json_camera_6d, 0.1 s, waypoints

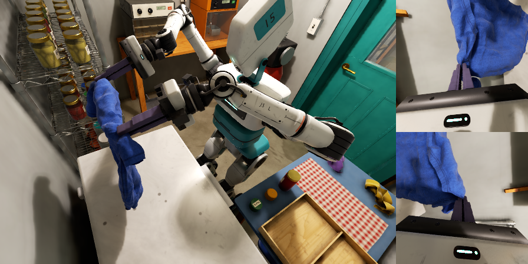R -311 -163 582, -78 59 -21, -39 -72 -57, 3. L -180 -2 448, -91 41 5, 26 48 84, 5. Base. Camera 1646, 9 -67 -73
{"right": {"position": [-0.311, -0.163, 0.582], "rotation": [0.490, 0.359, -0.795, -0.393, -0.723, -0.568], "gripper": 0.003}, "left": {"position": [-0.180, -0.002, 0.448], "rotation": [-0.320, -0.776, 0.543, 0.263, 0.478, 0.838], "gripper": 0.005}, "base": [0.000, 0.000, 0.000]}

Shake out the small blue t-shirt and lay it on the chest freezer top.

{"right": {"position": [-0.312, -0.163, 0.582], "rotation": [0.490, 0.359, -0.794, -0.392, -0.723, -0.569], "gripper": 0.003}, "left": {"position": [-0.180, -0.002, 0.448], "rotation": [-0.320, -0.777, 0.543, 0.266, 0.476, 0.838], "gripper": 0.000}, "base": [0.000, 0.000, 0.000]}
